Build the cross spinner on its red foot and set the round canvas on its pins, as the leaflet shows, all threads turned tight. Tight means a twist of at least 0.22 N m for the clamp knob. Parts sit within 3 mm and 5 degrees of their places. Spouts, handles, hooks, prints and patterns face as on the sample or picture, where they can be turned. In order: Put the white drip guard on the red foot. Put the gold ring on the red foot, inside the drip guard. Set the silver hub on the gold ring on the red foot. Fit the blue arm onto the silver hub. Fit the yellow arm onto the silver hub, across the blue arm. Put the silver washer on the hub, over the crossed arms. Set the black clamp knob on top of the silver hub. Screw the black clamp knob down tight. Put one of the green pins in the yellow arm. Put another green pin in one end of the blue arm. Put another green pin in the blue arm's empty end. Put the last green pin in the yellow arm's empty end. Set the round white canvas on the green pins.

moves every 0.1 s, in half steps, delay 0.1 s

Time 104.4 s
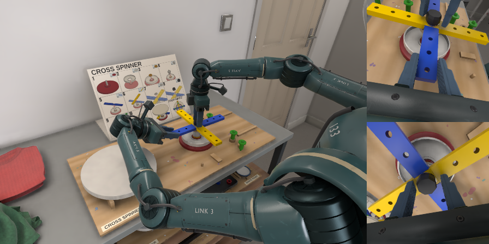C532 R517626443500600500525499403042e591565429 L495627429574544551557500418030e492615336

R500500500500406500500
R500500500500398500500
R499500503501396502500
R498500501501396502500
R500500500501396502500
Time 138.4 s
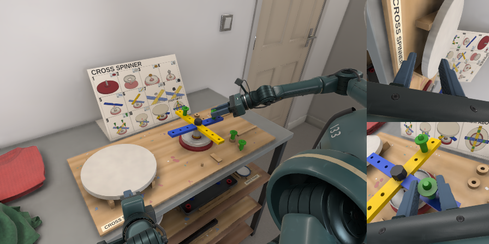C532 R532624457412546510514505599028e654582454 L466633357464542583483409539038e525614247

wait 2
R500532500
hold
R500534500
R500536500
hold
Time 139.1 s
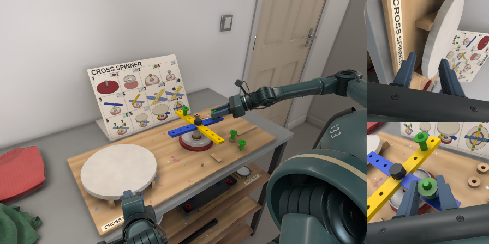C532 R532625457412546510514505599028e654583454 L466633357464542583483409539038e525614247

hold
R499528498499500491500
R499520498501502490500
R498512497502502489500e487482502
R498506497503500491500e487478502
R495500496
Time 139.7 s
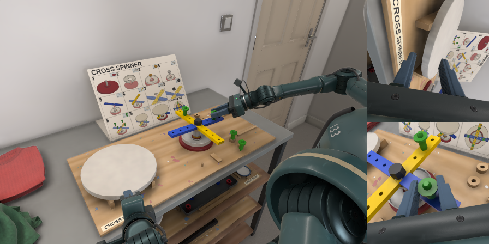C532 R532624457413549511514503599028e653582454 L466633357464542583483409539038e525614247

R495496496504500495516
R496494498
hold
R500500500
hold
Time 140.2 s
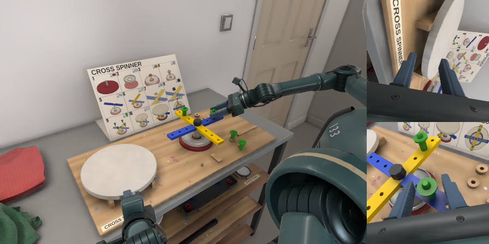C532 R531623457415551512514501599044e652579454 L466633357464542583483409539038e525614247

hold
R502498499
R509486499
R516470499500500500503
R525462495
R534460487501496497500
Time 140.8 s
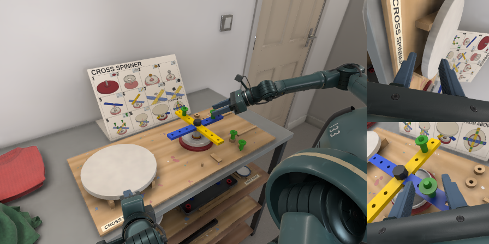C532 R534619456415551512514501599047e654577454 L466633357464542583483409539038e525614247

R548476468501490494500
R562494449500484493500e553474489
R570504439499482491500e560478486
R573508436502480492500e558488483
R570524436502480492500e558498483
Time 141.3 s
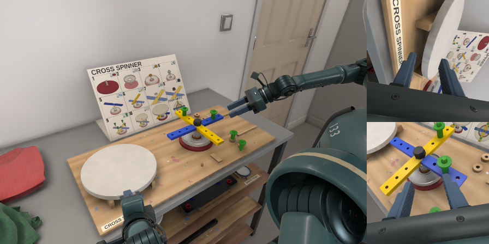C532 R549615445417556502503500600047e666571452 L466633357464542583483409539038e525614247

R566538441501482490500e549506484
R554550452500486493500e537514487
R540558463499490496500
R526550478499492496500
R515534487
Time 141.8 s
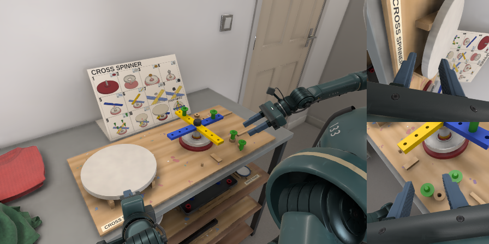C532 R563627431421560492490500599047e678573448 L466633357464542583483409539038e525613247

R506518494
hold
hold
R500500500
R500502500
R493512497
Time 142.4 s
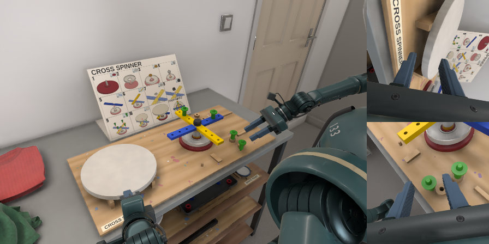C532 R565630430421561491489500599047e679575447 L466633357464542583483409539038e525614247

R483526497
R476538497
R475542495
R478536496
R483526497
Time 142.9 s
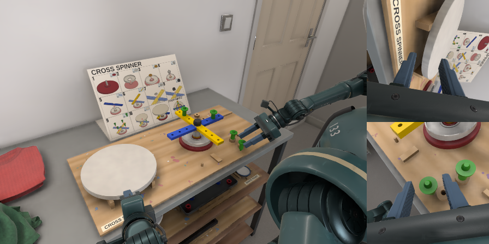C532 R560638429422561491488500599047e673580450 L466633357464542583483409539038e525614247

R492514498
hold
hold
R500500500500500500460
R500500500500500500460
R500500500500500500460
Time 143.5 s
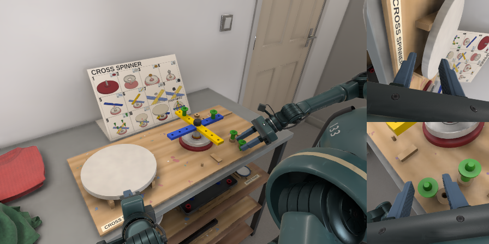C532 R558641429421561491488500599045e671583451 L466633357464542583483409539038e525614247

R500500500500500500464
hold
hold
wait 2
R500482500
R498460501e501468502
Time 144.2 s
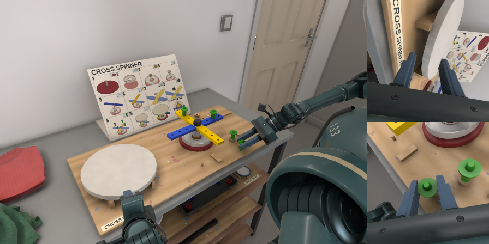C532 R558641429421561491488500599029e671583451 L466633357464542583483409539038e525614247

R481442501500502500500
R460434501500504500500
R437432499500506500500 L500500500
R423438501500510500500
R412452501500512500500e409476511
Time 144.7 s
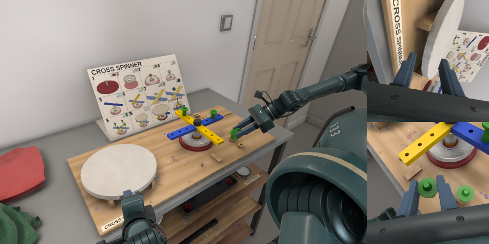C532 R550626429421561493491500600029e664575453 L466633357464542583483409539038e525614247

R405464501500512500500
R402478501500512500500
R399490500501514502500
R399498503501514502500
R399500503500512500500e399502479
